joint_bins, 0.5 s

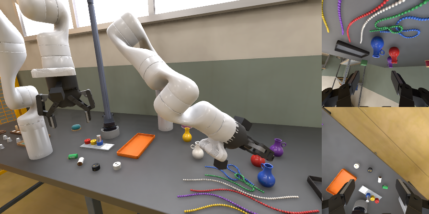R joints 36 14 2 104 0 62 145, 370 -110 240, 0 0 -100, 0 -100 0, 85. L joints 42 59 43 83 21 57 -118, 613 389 136, 9 80 -60, -99 3 -10, 69. Camera 883 -5 397, -90 34 -28, 36 93 -5

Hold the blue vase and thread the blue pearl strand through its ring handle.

145 142 128 118 127 114 129 91 117 79 133 172 103 70 103 137
